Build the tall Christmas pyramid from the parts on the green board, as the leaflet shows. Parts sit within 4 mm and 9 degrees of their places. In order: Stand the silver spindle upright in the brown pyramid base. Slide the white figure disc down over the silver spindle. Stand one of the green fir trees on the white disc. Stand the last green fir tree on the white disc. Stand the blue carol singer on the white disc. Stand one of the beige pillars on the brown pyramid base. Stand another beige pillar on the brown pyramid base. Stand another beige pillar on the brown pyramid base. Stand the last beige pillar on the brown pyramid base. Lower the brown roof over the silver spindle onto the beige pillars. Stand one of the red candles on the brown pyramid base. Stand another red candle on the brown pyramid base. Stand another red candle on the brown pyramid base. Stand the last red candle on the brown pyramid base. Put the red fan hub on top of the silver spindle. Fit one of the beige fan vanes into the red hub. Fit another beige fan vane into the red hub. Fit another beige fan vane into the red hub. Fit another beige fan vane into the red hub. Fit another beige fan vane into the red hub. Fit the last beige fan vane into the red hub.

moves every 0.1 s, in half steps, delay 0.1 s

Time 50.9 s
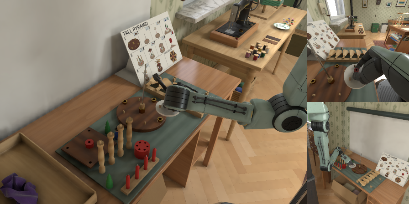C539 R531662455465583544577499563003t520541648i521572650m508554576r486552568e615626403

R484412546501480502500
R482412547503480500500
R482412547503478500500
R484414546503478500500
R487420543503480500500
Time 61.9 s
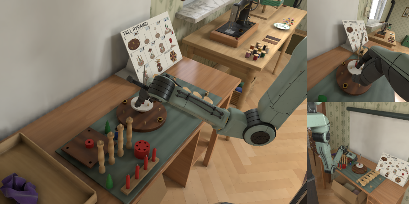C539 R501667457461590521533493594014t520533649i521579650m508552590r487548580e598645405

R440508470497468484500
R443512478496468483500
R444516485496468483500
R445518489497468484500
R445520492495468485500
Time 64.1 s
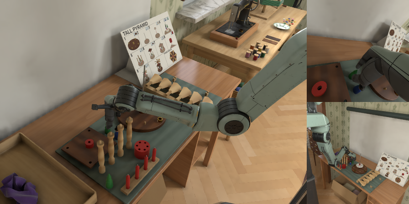C539 R471688447483598501480496598012t520534649i521578651m508552590r487548580e577637408

Rt500505500i501493500
R500502500t500505500i501493500
Rt500505500i501493500
R500502500t500502500
Rt500504499i500495498m500500499
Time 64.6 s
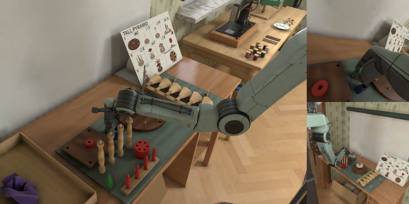C539 R471690447481598501480496598003t520540649i522570651m508552590r487548580e577638408

Rt501507497i501492496m500500497r500500497
Rt501512496i502488495m500500496r500500496
Rm500500496
Rm500500496r500500497
Rm500500496r500500497
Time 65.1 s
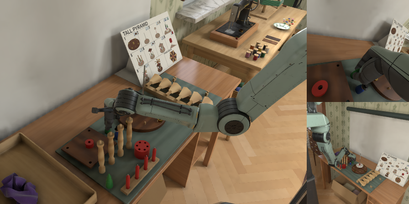C539 R470690447481598501480496598001t519540648i522569650m508553586r487549576e577638408

Rm500500496r500500497
Rm500500496r500501497
Rm500500496r500501497
R500498500
R501484502m500500497r500501497
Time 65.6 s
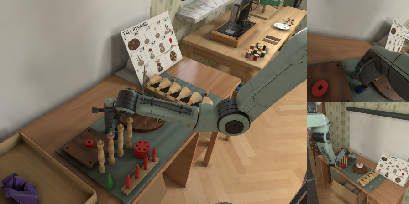C539 R471690447481598501480496598001t519540648i522569650m508553580r487549571e577638408

R500466506500498500500
R500446524500490500500i502490497m500501498r500501498
R498432544500482500500
R500426558499476498500m500501499r500501499
R500422564499474498500
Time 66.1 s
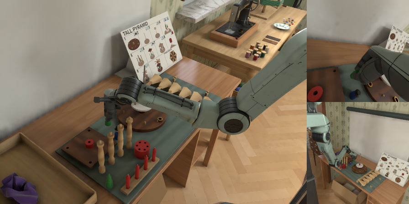C539 R470680452481598499473496596002t519540648i522568650m508554576r487551568e577638410

R501422568500472500500
R506426571500470500500
R522438574500470500500
R536452578500470500500
R552470579498470501500
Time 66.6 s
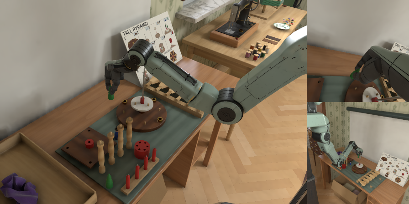C539 R473660470483598494448497586002t519540648i522568650m508554576r487551568e576636420

R565488576498470501500
R573506569500472500500t503512497
R575516562500474500500
R580522550500476500500
R579526530500478500500
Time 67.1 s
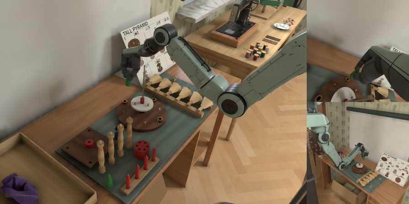C539 R490657490485598489427497568001t520541648i522568650m508554576r487551568e586637430

R563530488
R543528452500496500500
R523530456
R507530481
R500520497
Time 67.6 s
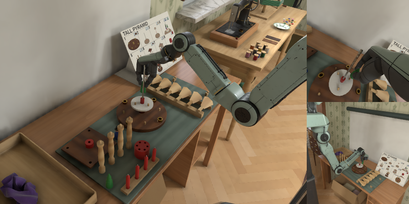C539 R505665487486598488420496560001t520541649i522568650m508554576r487551568e598643424

hold
hold
hold
hold
hold
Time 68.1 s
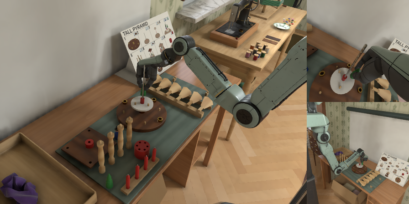C539 R505667486486598487420497560001t520541649i522568650m508554576r487551568e599643423

hold
R499502498502500499500
R499502496
R499504493504500499500
R500506494
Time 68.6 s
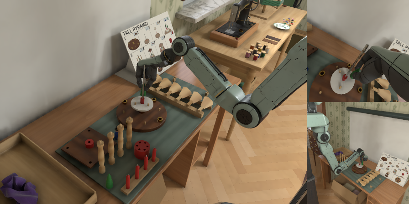C539 R505668486487598488420497560001t520541649i522568650m508554576r487551568e599643423

R500506497503500500500
R500504500
R500504500
R498506501
R498506501
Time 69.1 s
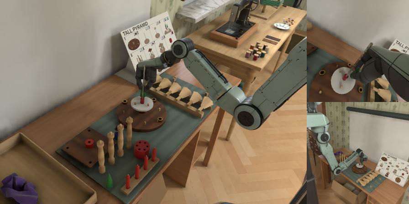C539 R505669485487599490420495560001t520541649i522568650m508554576r487551568e599643422

R500504500
R500504500
R500506500
R502508499
R502508499
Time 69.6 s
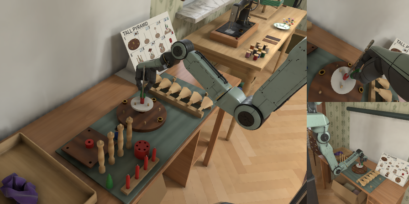C539 R505671485487599490420495560001t520541649i522568650m508554576r487551568e600643422

R500506500
R500506500
R500506500
hold
hold
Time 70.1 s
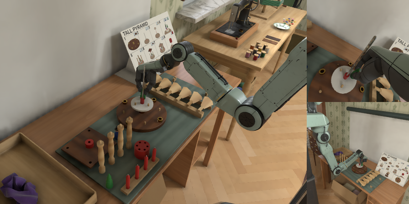C539 R505673485487599490420495560001t520541649i522568650m508554576r487551568e600644421

hold
R500500500t501506498i500495498
R500502500t499500500i500499500
Rt500499500i500501500
hold
Rt500499500i500501500
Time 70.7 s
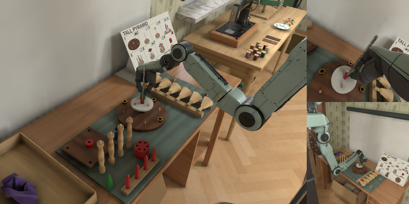C539 R505673485487599490420495560003t519540649i522570651m508554576r487551568e600644421

Rt501499500
Rt501495500i500505500m500500501r500500501
Rt500492500i498510499m500501504r500498505
Ri498508499m500498508r500499506
Rt499497500m500498509r500499506
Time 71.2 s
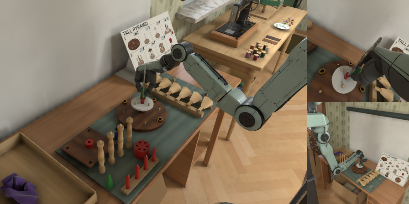C539 R505673485487599490420495560010t520535649i522575650m508554577r487551569e600644421

R501496502m500499507r500499506
R503480503t500501500m500501504r500499506
R505462503m500500503r500499504
R514444501m500500502
R526434496502498499500m500500502
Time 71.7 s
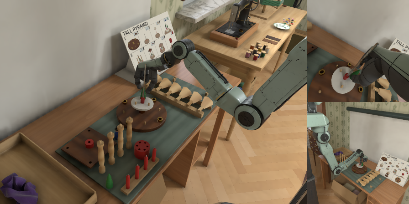C539 R505669486487599490420495560015t519532649i520580650m508553587r487549579e600643422

R548436482503496497500
R566444464505496496500
R565456438507492496500r500500501
R551468416512490495500
R521488399513486494500
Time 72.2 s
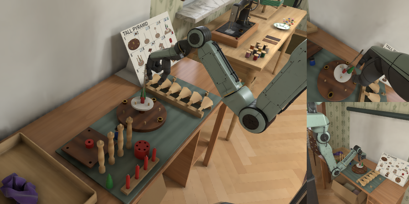C539 R519653478488599495418493557015t520533649i520580650m508553589r487549579e605645418

R491502392515484493500
R475510392516486491500
R472512397515486493500
R470512401513486494500
R470512404512486495500
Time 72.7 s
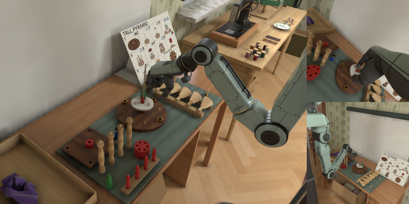C539 R518653451494599509411491545015t520533649i520580650m508553589r487549580e614647406

R468516406512488495500
R466518405512488495500
R463520405512488495500
R457524402512488495500
R455526402512486495500
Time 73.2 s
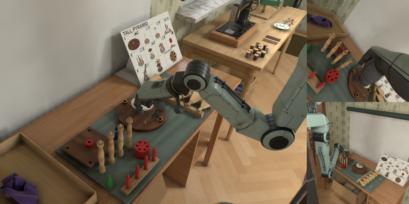C539 R509657425498598521406491534015t520533649i520580650m508553589r487549580e613647403

R450528403512486495500
R447532405512488495500
R446534407510490496500
R444534408510490496500
R444534408510490496500
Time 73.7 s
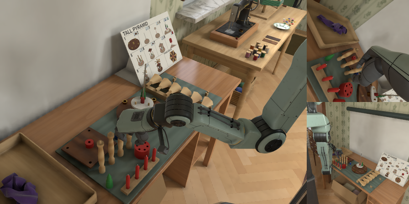C539 R495665399500594533403492522015t520533649i520580650m508553589r487549580e602646398

R447534411509490498500
R448534415509490498500
R457532432507490496500
R474532467
R489528496
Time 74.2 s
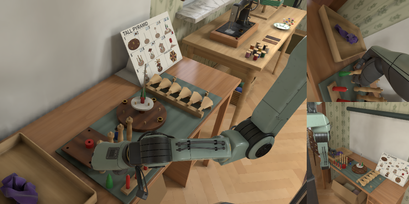C539 R481674376500590543401494513015t520533649i520580650m508553589r487549580e588641387

R500516506498498501500
hold
hold
hold
hold
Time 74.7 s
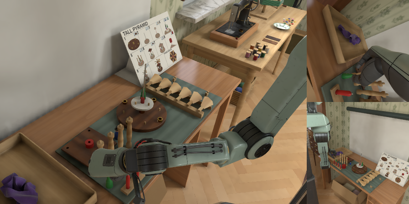C539 R480678376499590543401494511015t520533649i520580650m508553589r487549580e588641387

hold
hold
R502514509500502500500
R503528516498502501500
R501540520
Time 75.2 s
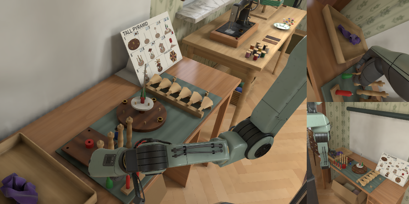C539 R480679376500590543401494512015t520533649i520580650m508553589r487549580e588641388

R498542523t500502500
R500540521
R501530513t500505499i500496499m500500499r500500498
R501518507t500502500i500499500m500500501r500500499
Rt500504500i500497501
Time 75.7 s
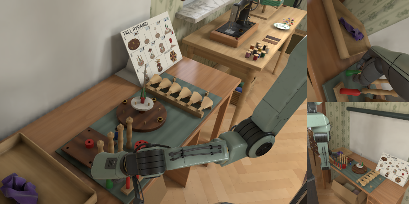C539 R480690381500591542401494512012t520535649i520579649m508553589r487549580e590642390

R500502503r500500501
Rt500503500i501496500
Rt500504500i501494500
Ri501494500
Rt499504500i500495500
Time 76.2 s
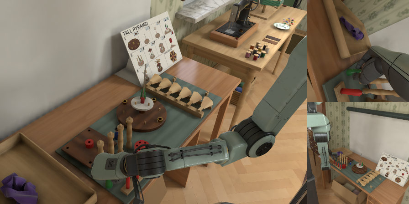C539 R480691382499591542401494512005t520540649i521574650m508553590r487549580e591642390

Rt499500500i500498500
Rt501505498i501494498m500500498r500500499
Rt502509497i502490497m500499496r500500496
Rt502511496i502489496
Rt501511497m500500496r500500496
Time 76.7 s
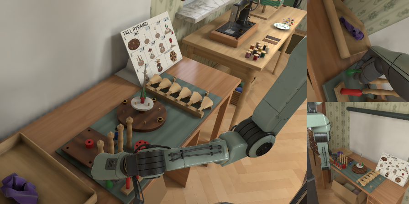C539 R480690382499591542401494512002t520541648i522571650m508553588r487549578e591642390

Rt501511497i502489496m500500496r500500497
Rm500500496r500500497
R500498500i501490497m500500496r500500497
R503482500m500500496r500501497
R506462500
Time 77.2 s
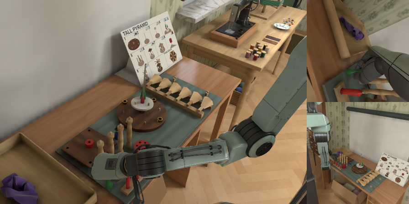C539 R480690382499591542401494512001t520542648i522570650m508552582r487549573e591642390

R520436499500504500500m500500496r500501497
R537418500500506500500
R548408506502508499500
R551408516502512499500m500502498r500501498
R548422540500516500500
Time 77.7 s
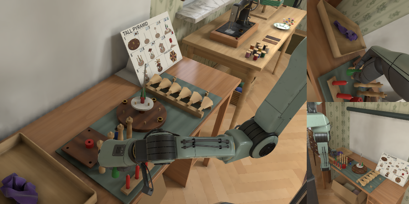C539 R487673382500591542401493516000t520542648i521571650m509553577r487550569e594643391

R545440567500520497500
R538462589500524497500
R531478603502526499500
R528488608502524499500
R526490610502524499500
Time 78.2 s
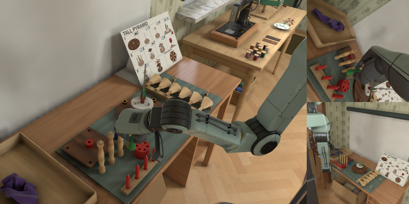C539 R499658401508591541406493534002t520542648i521571650m509555575r487551567e597644395

R521492609502522499500
R516496610502520499500
R509502611502518499500
R502506609500514500500
R494512609501508502500
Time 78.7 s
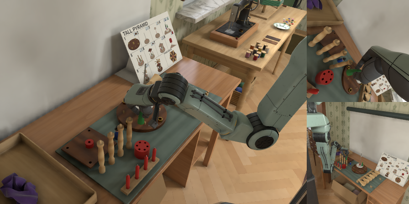C539 R504657431517591538414494551002t520542648i521571650m509555575r487551567e598645401

R487514610503506500500
R482518608
R478520606
R477522602
R478522591
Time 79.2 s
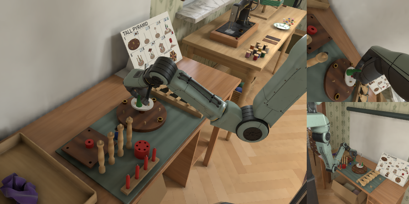C539 R501661460519591537417495555002t520542648i521571650m509555575r487551567e594644408

R486528557
R494528524
R500520506
hold
hold
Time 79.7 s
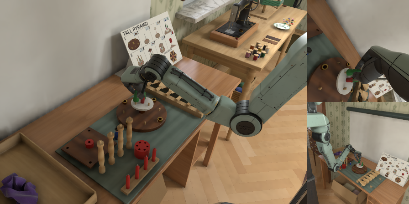C539 R498667473519591537417495555002t520542648i521571650m509555575r487551567e592643412

hold
hold
hold
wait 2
R500504500498500501500
R498506501497500503500
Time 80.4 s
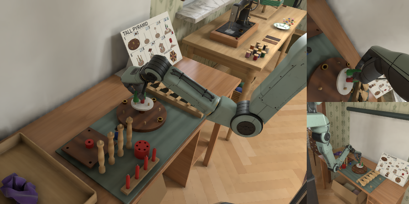C539 R498668473518591537417494555002t520542648i521571650m509555575r487551567e592643412

R500506503
R501504502
R501504502
R500504503
R500504503
